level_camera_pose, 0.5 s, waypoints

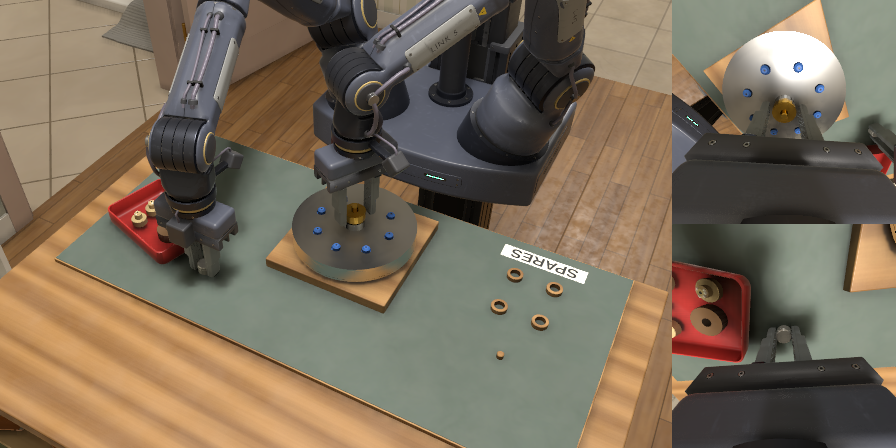R -204 799 759, 0 100 0, 87 0 -49, 21. L 23 735 805, 0 100 0, -87 0 -50, 40. Base. Camera 822, -1 69 73, 100 1 0
R449700440500600500587500451021 L506684451500600500413500450040 B500500500

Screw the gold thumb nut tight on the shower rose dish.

R449700440500600500587500451000 L506683451500600500517500401040
